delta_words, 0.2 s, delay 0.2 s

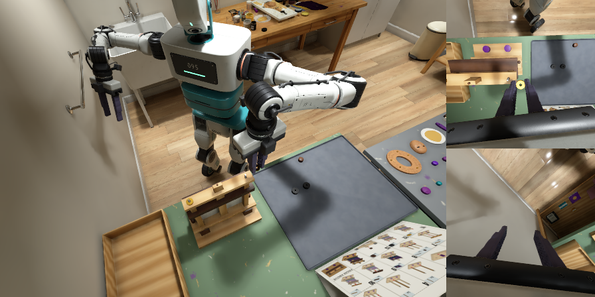R -550 641 678, -16 94 -30, 88 0 -47, 66. L 57 552 328, 0 100 1, 86 0 51, 20. Base. Camera 906, -7 81 59, 100 8 0

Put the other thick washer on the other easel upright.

R right 0 L left 31 down 3 near 17 cw 5 close 10 B500500500
